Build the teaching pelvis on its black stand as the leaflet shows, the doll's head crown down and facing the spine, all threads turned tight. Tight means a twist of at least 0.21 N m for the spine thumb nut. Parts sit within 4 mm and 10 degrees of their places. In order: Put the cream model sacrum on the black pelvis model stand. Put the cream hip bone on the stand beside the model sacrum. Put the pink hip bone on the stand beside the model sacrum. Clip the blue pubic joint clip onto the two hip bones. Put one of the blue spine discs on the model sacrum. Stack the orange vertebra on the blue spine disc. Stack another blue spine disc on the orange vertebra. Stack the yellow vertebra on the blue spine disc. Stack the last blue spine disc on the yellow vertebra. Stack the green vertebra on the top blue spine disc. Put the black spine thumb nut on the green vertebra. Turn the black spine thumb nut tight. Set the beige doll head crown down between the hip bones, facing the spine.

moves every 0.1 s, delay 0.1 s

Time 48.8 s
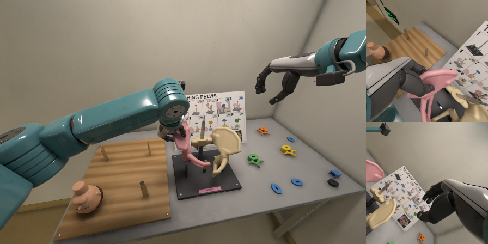C535 R563540340501594533466469589033t515523624i524570625m507570625e627537270 L499581341555575537583447482006t515464624i525443625m506442625e431548290 E490535

L500512500501501498500
L500512500
L500510500
L500509499
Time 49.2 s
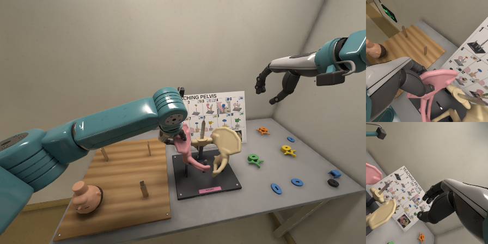C535 R563540340501594533466469589033t515523624i524570625m507570625e627537270 L499586342557573537582446481006t515464624i525443625m506442625e430551290 E490535

hold
L499501500
hold
hold
